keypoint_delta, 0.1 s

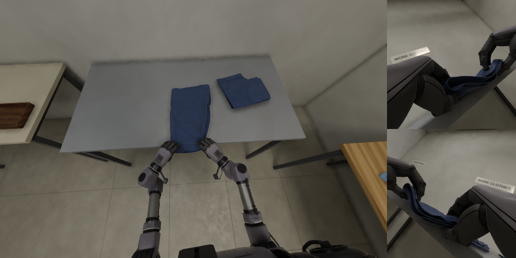R 37 714 215, -60 53 60, -38 -85 37, 15, tips 15 32 125, 22 63 125, 5 61 125, -12 63 121, -31 61 110. L -97 715 206, 48 53 70, -30 85 -44, 1, tips 17 -45 120, 22 -61 124, 5 -61 124, -12 -60 122, -31 -59 110. Base. Head -8 66. Camera 728, 0 91 41, 100 0 0

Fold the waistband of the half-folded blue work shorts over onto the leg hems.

R500500500497493503503507497t500505500i500495500m500495500r500496500l501494500 L500500500501496501498504497t502482492i499516494m500507498r500503500l501502500 B500500500
